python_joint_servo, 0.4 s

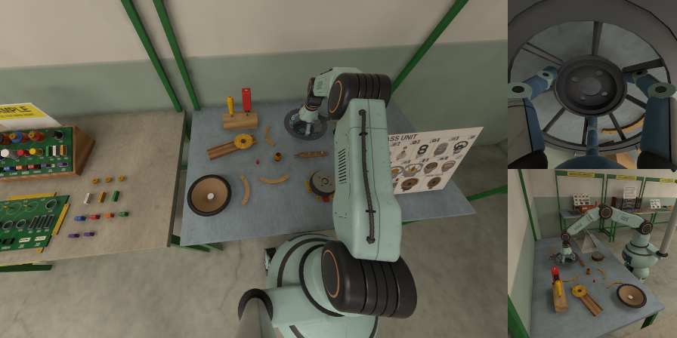R joints 11 61 63 0 50 -126, 640 -128 56, 3 -2 -100, -43 90 -3, 104, tips 0 -64 147, 49 28 147, -51 30 147. Torso joints 317. Base. Camera 34 203 751, 48 -5 -87, -10 -99 0
arm.servo_j([0.189, 1.059, 1.095, 0.002, 0.875, -2.199])
arm.gripper.move(0.104)
arm.move_thumb(0.000, -0.064, 0.147)
arm.move_index(0.049, 0.028, 0.147)
arm.move_middle(-0.051, 0.030, 0.147)
torso.move(0.317)
base.move(0.000, 0.000, 0.000)

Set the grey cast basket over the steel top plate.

arm.servo_j([0.205, 0.888, 1.390, -0.019, 0.765, -1.692])
arm.gripper.move(0.089)
arm.move_thumb(0.000, -0.033, 0.145)
arm.move_index(0.014, 0.008, 0.139)
arm.move_middle(-0.014, 0.007, 0.139)
